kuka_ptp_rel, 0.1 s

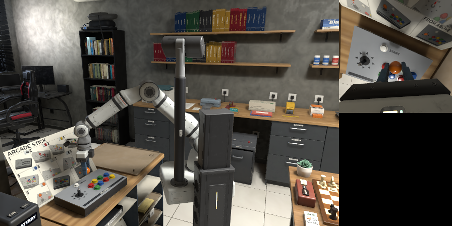R joints -92 39 85 0 56 11, 45 608 917, 1 0 -100, 99 -16 1, 33. Torso joints 459. Base. Camera -1149 393 1533, 95 -17 -27, -18 -98 0

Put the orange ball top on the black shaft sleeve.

PTP_REL {A1 -1.31, A2 0.52, A3 -1.14, A4 0.26, A5 0.64, A6 -2.83}
GRIP(0.0)
